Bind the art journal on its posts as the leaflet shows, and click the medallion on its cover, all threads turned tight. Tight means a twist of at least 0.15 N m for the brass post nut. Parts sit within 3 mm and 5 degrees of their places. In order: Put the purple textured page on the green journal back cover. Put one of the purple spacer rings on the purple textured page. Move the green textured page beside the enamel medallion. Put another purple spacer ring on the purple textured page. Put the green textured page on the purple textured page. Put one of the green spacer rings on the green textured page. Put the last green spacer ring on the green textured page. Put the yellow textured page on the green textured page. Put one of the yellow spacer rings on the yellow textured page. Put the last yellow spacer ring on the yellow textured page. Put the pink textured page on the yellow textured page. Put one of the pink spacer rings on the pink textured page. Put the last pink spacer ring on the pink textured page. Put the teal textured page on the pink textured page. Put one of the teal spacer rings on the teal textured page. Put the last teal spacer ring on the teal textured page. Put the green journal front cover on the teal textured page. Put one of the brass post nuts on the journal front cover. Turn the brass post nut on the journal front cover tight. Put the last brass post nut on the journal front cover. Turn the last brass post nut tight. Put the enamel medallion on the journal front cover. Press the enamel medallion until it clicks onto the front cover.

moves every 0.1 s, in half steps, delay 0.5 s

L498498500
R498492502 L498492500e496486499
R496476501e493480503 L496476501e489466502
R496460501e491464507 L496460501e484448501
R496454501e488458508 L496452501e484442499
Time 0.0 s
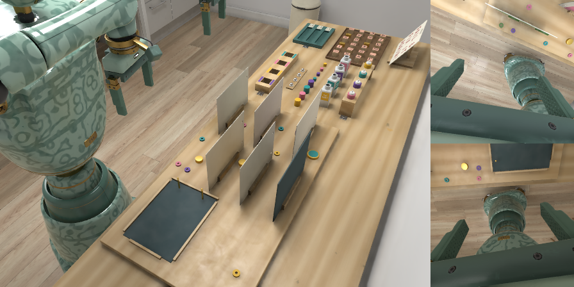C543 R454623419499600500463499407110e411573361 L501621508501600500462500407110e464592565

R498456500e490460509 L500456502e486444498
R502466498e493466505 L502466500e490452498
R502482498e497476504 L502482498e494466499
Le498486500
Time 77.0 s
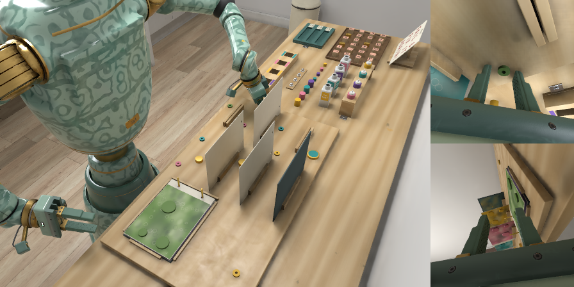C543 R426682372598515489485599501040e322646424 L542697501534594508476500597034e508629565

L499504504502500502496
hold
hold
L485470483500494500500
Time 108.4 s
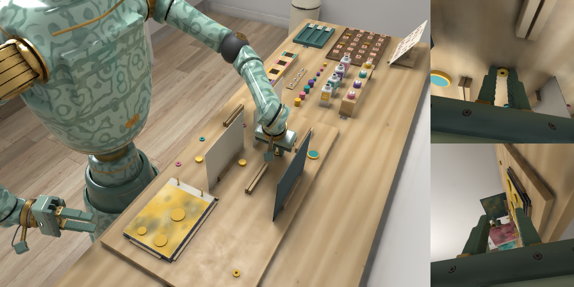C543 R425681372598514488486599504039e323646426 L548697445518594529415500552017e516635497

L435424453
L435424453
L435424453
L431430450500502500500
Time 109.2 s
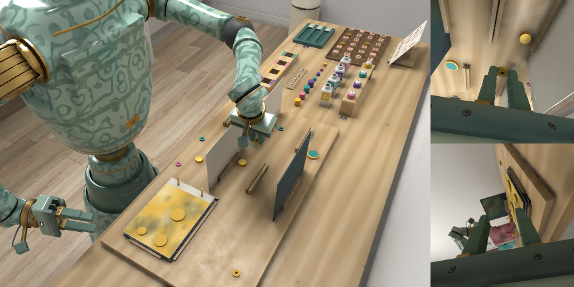C543 R425681372598514488486599504039e323646426 L528668430518594529415500552017e518617486

L415500439500512502500
L422526444498514500500
L433552450498516500500
L457576466498516500500
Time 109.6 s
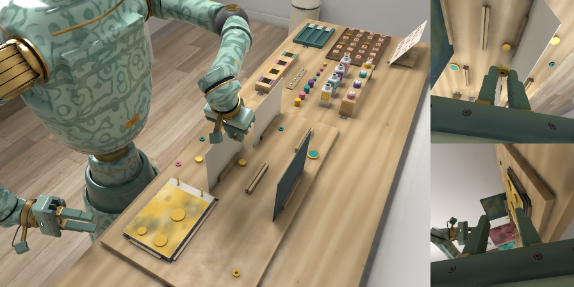C543 R425681372598514488486599504039e323646426 L512655418519594529416500555017e512604473

L478596484498514500500
L494608497498514500500
L500602502498512500500
L502562502498508500500
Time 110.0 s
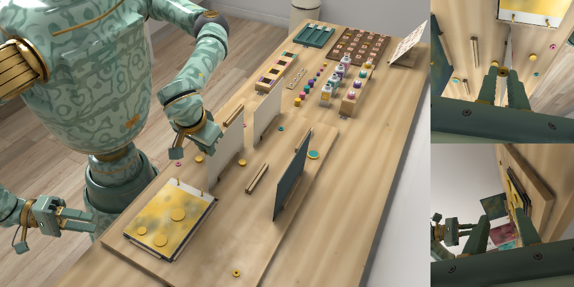C543 R425681372598514488486599504039e323646426 L494656404521594528421499562017e498604460

L502520500
hold
hold
hold
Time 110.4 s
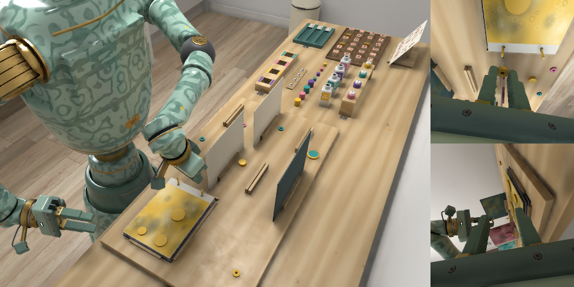C543 R425681372598514488486599504039e323646426 L487675399524594525429499570017e490618456

hold
hold
L502500502
hold
hold
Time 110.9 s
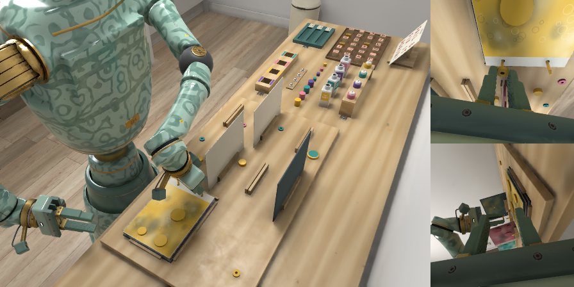C543 R425681372598514488486599504039e323646426 L488683399525594523431500573017e488624457

hold
L510504512
L519508519
L516508515
L505506507
L498506502
L500508500
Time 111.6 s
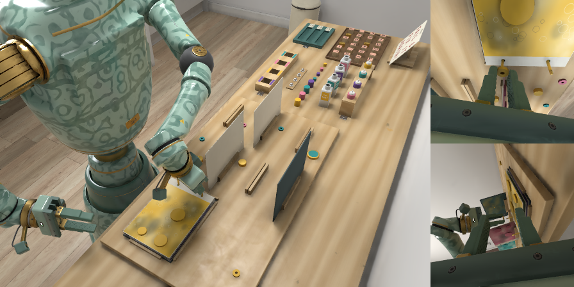C543 R425681372598514488486599504039e323646426 L488684399525594524431500573017e489624457

L500510500
L500508500
L500504500
hold
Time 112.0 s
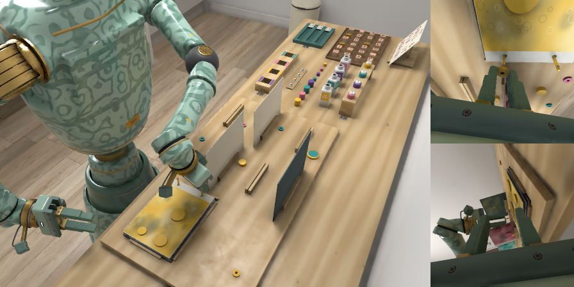C543 R425681372598514488486599504039e323646426 L491685402525594524431500573017e492625460

hold
L500520502
L500536502
L498528500
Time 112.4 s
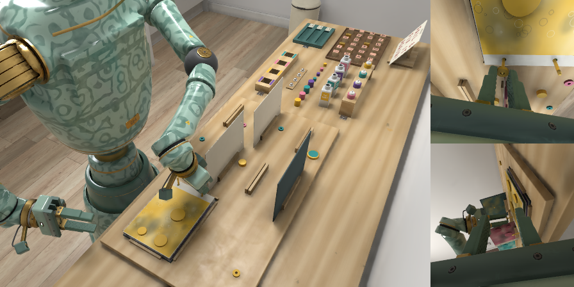C543 R425681372598514488486599504039e323646426 L491687402525594524431500573017e491626460

L500512500
L500504500
L500502502500500500511
hold
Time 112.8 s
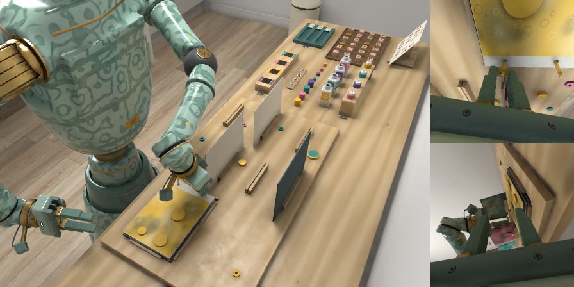C543 R425681372598514488486599504039e323646426 L491689402525594524431500573017e491627460

L502502500
hold
hold
hold
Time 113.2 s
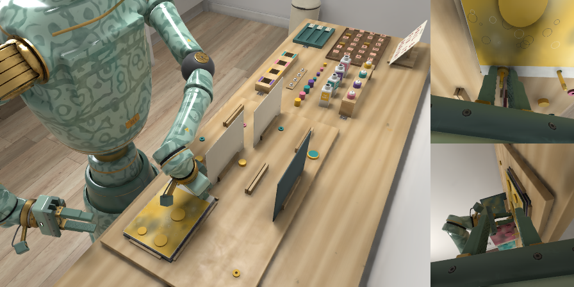C543 R425681372598514488486599504039e323646426 L491693402525594523431500573017e489629459

R531502497478476496500 L504460501
R560502496456452495497 L502414500
R568504493448444495500 L502398498
R566506495448444495500 L500398500
R563506496448444495500 L501398506
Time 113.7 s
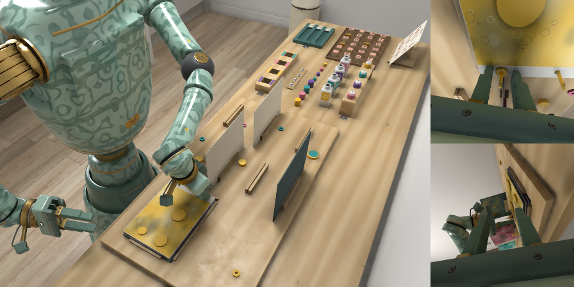C543 R425681372598514488486599504039e323646426 L490693402525594523431500573028e489629459

R562508494450444498500 L506400515502500502503
R562508492450444498500 L510416538500504502500
R560508490448444495497 L515434565500508502500
R560510490448444495500 L522460585499510504500
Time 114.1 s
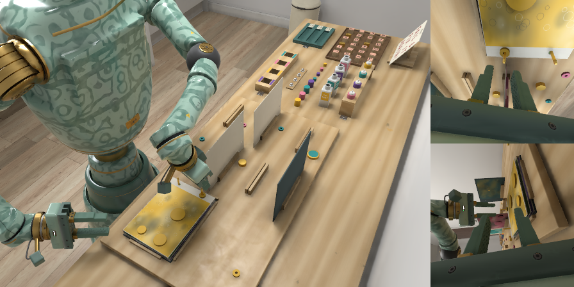C543 R436682371599511513493596474036e329655410 L491679402525594523431500573028e494621460

R560510490448446497500 L525484595499510504503e570490581
R559508487448446497500 L524496599499510504500e563502585
R558508483448446495500 L524498599501510504500e556502590
R560506482448446495500 L522498599501512504500e548502591
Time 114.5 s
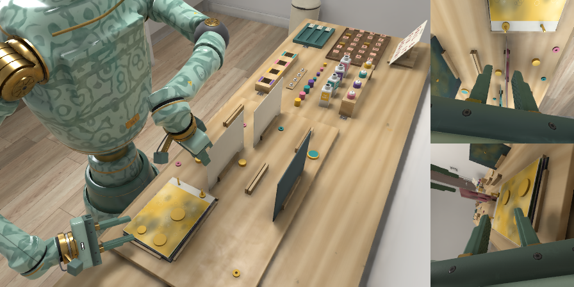C543 R452684370583521551520575437036e349659379 L492657408525594522433501574031e505603466

R560506482448444495500 L522498599499512504504e543506596
R560504480448444495500 L524498599499510504500e536508601
R560504478448446495500 L524500601499510504500e527508604
R563504476446448497500 L524498599499512504500e518510608
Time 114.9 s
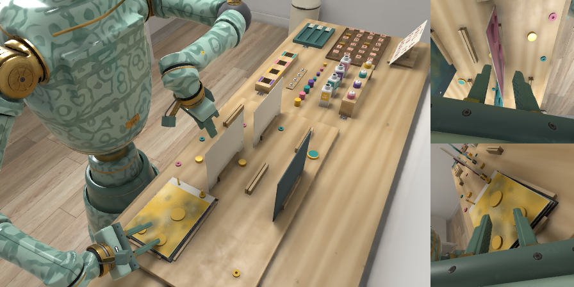C543 R465686368558543569552546428033e373657364 L497653428525595518440501580034e519602485

R563504474443454503500 L521498593500512502500e511512605
R566504470436468510500 L513498559
R568506467430480517500 L503500521502502500503
R567504462428490520500
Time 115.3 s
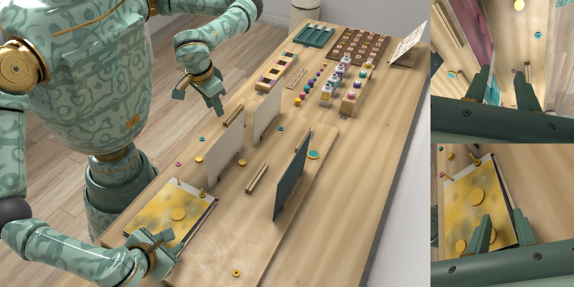C543 R479688364531569566581517445033e399652358 L502653450523596515447500585038e527604507

R567500462426496520500
R566496466424498520500
R562492470430498519500
R537492482456500511500 L500500502
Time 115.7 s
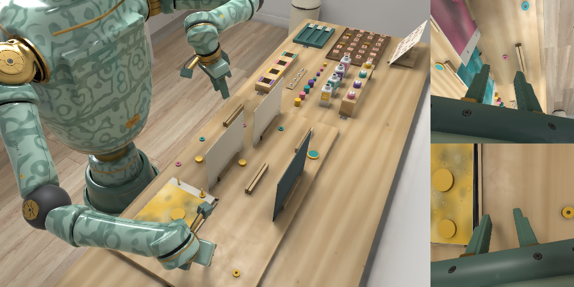C543 R491690359512591540594502467033e416646360 L506653465523597512452501588038e528606521

hold
hold
R500502502
hold
